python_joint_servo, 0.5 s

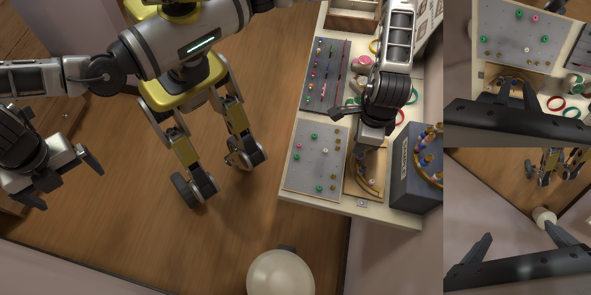R joints 36 116 -8 120 -56 104 -155, 252 -392 271, 0 0 -100, 0 100 0, 110. L joints 110 42 -113 96 -76 80 -91, 473 202 104, 0 0 -100, -63 78 0, 25. Torso joints 354. Base. Camera 627 -238 812, -43 20 -88, 56 82 -9
right.servo_j([0.621, 2.016, -0.135, 2.098, -0.978, 1.809, -2.714])
right.gripper.move(0.110)
left.servo_j([1.915, 0.727, -1.964, 1.667, -1.332, 1.392, -1.594])
left.gripper.move(0.025)
torso.move(0.354)
base.move(0.000, 0.000, 0.000)

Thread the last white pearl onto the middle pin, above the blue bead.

right.servo_j([0.620, 2.017, -0.135, 2.098, -0.978, 1.809, -2.714])
left.servo_j([1.847, 0.738, -2.003, 1.901, -1.455, 1.279, -1.359])
left.gripper.move(0.022)
